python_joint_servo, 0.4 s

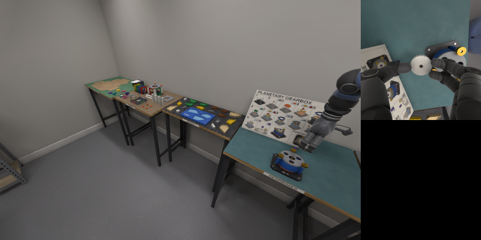R joints -5 128 -28 109 -47 26 -3, 495 -769 117, 0 0 -100, -41 91 0, 40, tips 0 -32 159, 15 31 160, -15 30 160. Torso joints 579. Base. Camera 140 -25 614, 82 -15 -56, -18 -98 -1
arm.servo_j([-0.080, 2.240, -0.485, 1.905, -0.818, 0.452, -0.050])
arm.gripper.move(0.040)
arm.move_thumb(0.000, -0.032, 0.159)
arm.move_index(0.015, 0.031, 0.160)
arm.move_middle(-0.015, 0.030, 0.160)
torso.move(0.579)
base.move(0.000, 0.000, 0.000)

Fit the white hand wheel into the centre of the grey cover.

arm.servo_j([-0.111, 2.318, -0.516, 1.949, -0.713, 0.478, -0.542])
arm.gripper.move(0.025)
arm.move_thumb(0.000, -0.027, 0.157)
arm.move_index(0.015, 0.027, 0.159)
arm.move_middle(-0.015, 0.026, 0.159)
torso.move(0.580)
